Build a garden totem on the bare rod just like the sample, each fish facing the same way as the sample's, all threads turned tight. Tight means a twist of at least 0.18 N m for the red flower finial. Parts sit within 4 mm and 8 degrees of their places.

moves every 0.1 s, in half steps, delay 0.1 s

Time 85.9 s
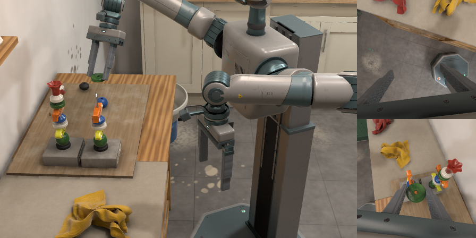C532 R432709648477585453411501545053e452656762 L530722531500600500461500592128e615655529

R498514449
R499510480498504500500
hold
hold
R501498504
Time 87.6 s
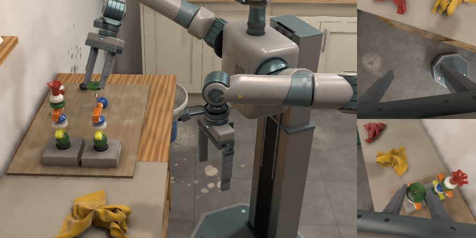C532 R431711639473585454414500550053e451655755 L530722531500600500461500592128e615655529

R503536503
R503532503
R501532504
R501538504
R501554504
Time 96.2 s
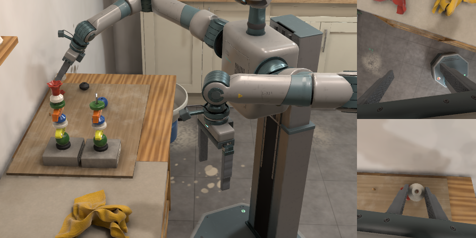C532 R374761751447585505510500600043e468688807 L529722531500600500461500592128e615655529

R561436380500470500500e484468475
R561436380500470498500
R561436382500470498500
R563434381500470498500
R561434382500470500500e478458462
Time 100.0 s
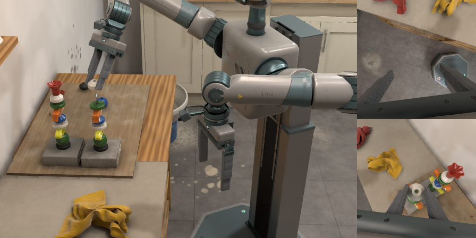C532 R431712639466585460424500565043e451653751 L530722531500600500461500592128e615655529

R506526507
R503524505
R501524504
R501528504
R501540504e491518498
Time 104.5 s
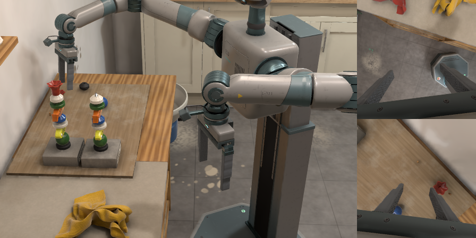C532 R381762735493599492445503584072e455684789 L529722532500600500461500592128e615655529

R438540592513512486500
R450534574512510491500
R468520547
hold
hold
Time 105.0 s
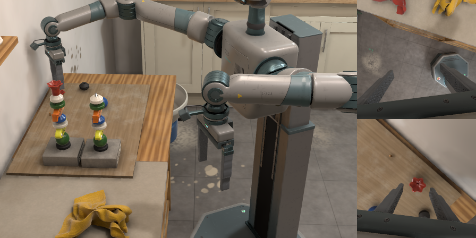C532 R371769749500600499451501587072e450689781 L529722531500600500461500592128e615655529

R502496501500500500500
hold
hold
hold
R500524500
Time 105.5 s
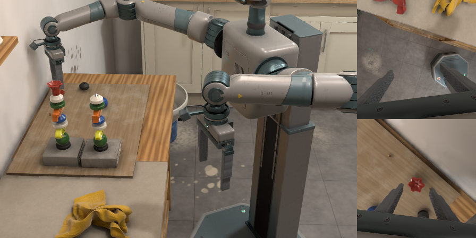C532 R371769750500600499451501587072e450689780 L529722531500600500461500592128e615655529

R500546500
R502566500
R500564500e490528486
R502552500
R502534500
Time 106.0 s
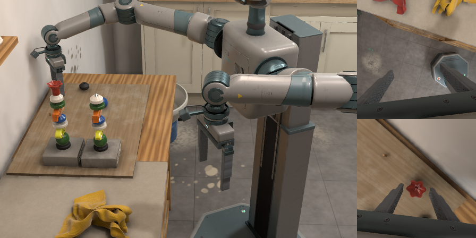C532 R371779749500600500451501587072e449693779 L529722531500600500461500592128e615655529

R504518499
hold
hold
hold
R502498501502500500460
R502498501502500500460
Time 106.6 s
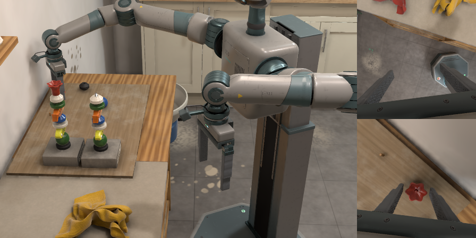C532 R371782749500600500451501587072e448695779 L529722531500600500461500592128e615655529

R502498500500500500460
R502498500500500500490
R502498500500500500490
R502498501500500502490
hold
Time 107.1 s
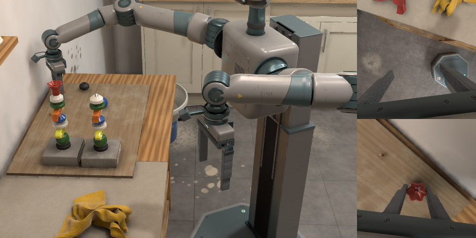C532 R371782749501600500451500587051e448695778 L529722531500600500461500592128e615655529

hold
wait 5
R501496498
hold
hold
R505462497
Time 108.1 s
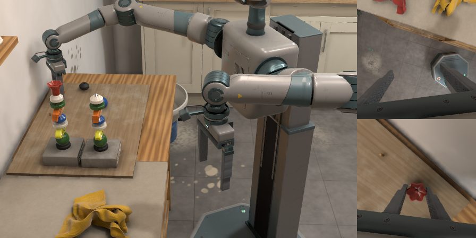C532 R371782749500600500451500587051e448694779 L529722531500600500461500592128e615655529

R508426492500496500500
R520396472500488500500e505452503
R533390449500478498500e508444498
R547400424500468498500e504444493
R555412406500460498500
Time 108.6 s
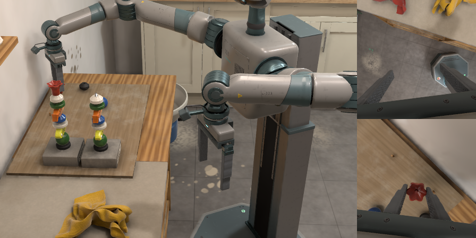C532 R374767744500600500444500583051e450685781 L529722532500600500461500592128e615655529

R561424398500456500500
R562428394500454500500
R563428396500454498500e497460472
R562428394500456498500e492458461
R562428394500456498500e491460457
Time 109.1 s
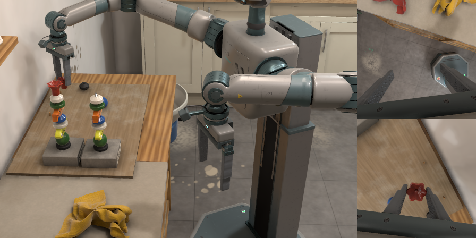C532 R386751722500600500421499561051e451676777 L529722531500600500461500592128e615655529

R564428393500456500500e490460453
R563428396500454500500e491460449
R562428394498454499500e490462445
R563428396500454498500e491462438
R562428394500454498500e492460434
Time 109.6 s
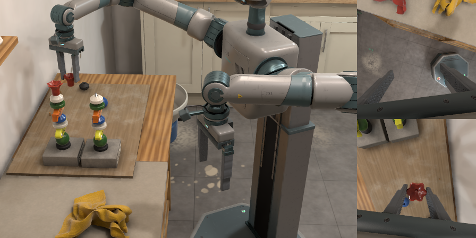C532 R398736700500600500405500533051e449668767 L529722531500600500461500592128e615655529

R563428396500454500500e492458428
R563428396500456500500e496458425
R563430396498456500500e497462422
R563428396498456499500e498462416
R563428396500454498500e501464413
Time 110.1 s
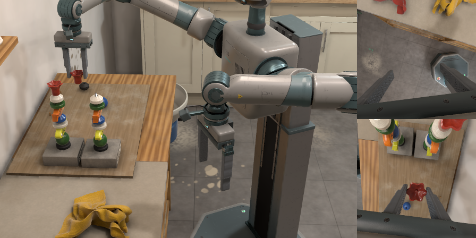C532 R410723680500600501400500504051e449660756 L529722531500600500461500592128e615655529

R563428396500454498500e502466407
R563430396500454500500e507466403
R562434394498456500500e511466403
R566448391498456500500
R564468391498458500500
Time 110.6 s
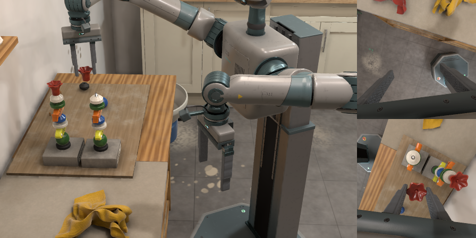C532 R424707655500600500405500468051e450651733 L529722531500600500461500592128e615655529

R552502413500468500500
R535528442500480500500
R518534475
R509520494498496500500
hold
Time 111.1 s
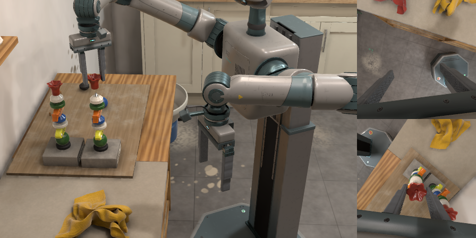C532 R432709640500600501413500451051e450653723 L529722531500600500461500592128e615655529

hold
hold
hold
R499508504e499502496
R498516507e498504500
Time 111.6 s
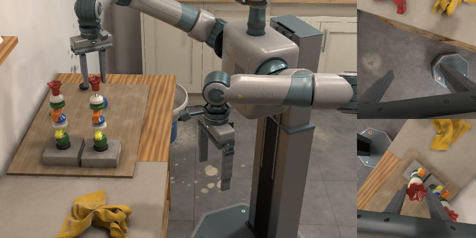C532 R433709640500600500413500451051e450653723 L530722531500600500461500592128e615655529

R500520508
R501518506
R501516504
R501514504
hold
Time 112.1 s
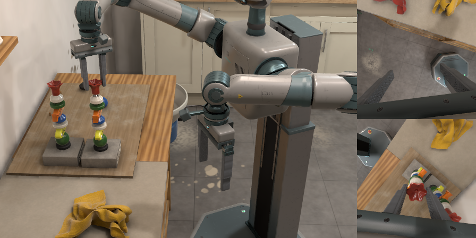C532 R432714641500600500413500451051e449654724 L530722531500600500461500592128e615655529

hold
hold
hold
hold
R502500500500516500500
R502500500500536500500
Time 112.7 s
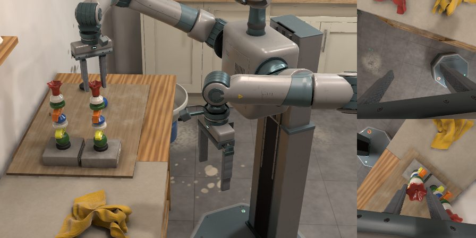C532 R432714641500600500412500452051e449654724 L530722531500600500461500592128e615655529

R501500498500570500500e508486490
R501502498500598498500
R501500498500620500500e516472492
R502500500500628500500
R502500500500632500500e518468491
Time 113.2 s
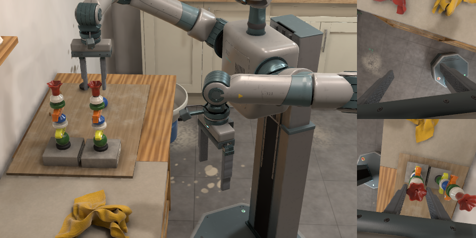C532 R432714641500600501401500517051e452650723 L530722531500600500461500592128e615655529

R501500498498632500500
R501500498498632500500e520466491
R501500498498632500500
R502500500498632500500e524466488
R502500500498632500500
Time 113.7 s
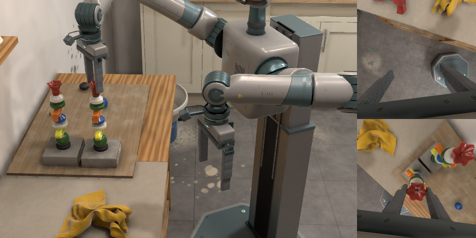C532 R432714641500600501447500585051e455644723 L530722531500600500461500592128e615655529

R501500498498632500500e529464483
R501500498498632500500
R501500498498632500500e532462478
R501500498498632500500
R500500500498630500500e518478483
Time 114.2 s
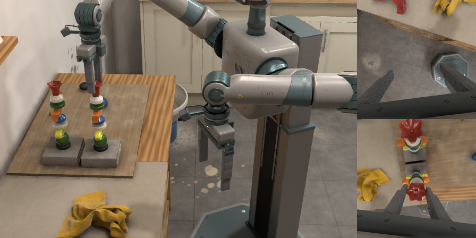C532 R432715641500600500546500589051e462635719 L530722531500600500461500592128e615655529

R502500500500628500500
R502500500500628500500
R502500500500624500500
R502500500500594500500
hold
